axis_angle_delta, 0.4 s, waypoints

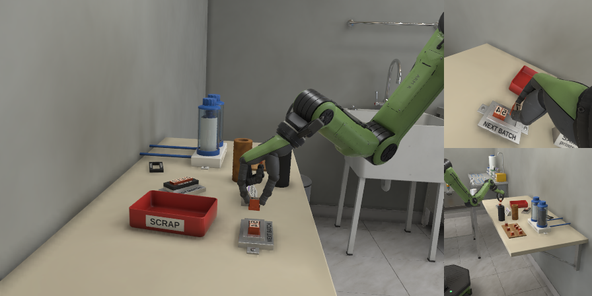R 580 -321 81, 15 12 -98, 70 -71 2, 5, tips 15 34 124, 15 63 125, 7 44 63, -10 43 56. Base. Camera 1110 226 376, -60 -76 -24, -79 62 4

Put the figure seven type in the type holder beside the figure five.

position: -0.1 0.3 -1.4; rotation: -0.17 0.10 0.98 1.6; gripper: 0.0; thumb: 0.2 1.5 -0.5; index: 0.3 -1.5 -0.5; middle: 0.0 0.0 0.1; ring: 0.0 0.0 0.0
base: 0.0 0.0 0.0
